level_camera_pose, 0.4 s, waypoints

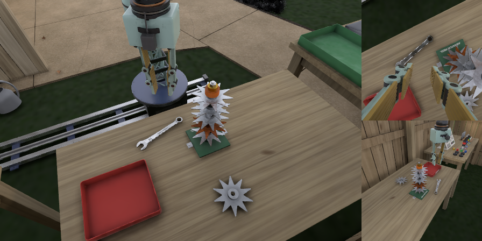R -79 457 502, -1 100 -1, 98 0 -18, 42. Camera 741, -3 79 62, 100 4 0
R480614376499600499598500482042

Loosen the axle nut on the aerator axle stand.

R487603375500600500570500428042
